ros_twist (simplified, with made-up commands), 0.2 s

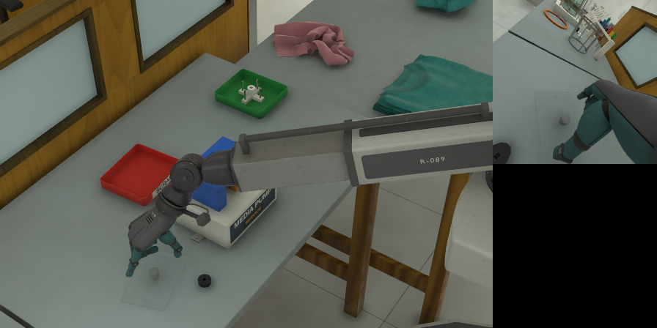R 667 425 56, 0 -1 -100, 44 90 -1, 64, tips 15 -9 122, 16 103 119, 6 36 87, -9 31 78, -18 32 70. Base. Camera -139 1199 1337, 43 -60 -67, -82 -57 -2

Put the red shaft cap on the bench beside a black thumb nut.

twist: {linear: {x: -0.001, y: -0.016, z: 0.083}, angular: {x: 0.00, y: 0.00, z: -0.04}}
gripper: {position: 0.064}
thumb: {thumb_x: 0.000, thumb_y: 0.000, thumb_z: 0.000}
index: {index_x: 0.000, index_y: 0.000, index_z: 0.000}
middle: {middle_x: 0.000, middle_y: 0.000, middle_z: 0.000}
ring: {ring_x: 0.000, ring_y: 0.000, ring_z: 0.000}
little: {little_x: 0.000, little_y: 0.000, little_z: 0.000}
cmd_vel: {linear: {x: 0.000, y: 0.000}, angular: {z: 0.00}}
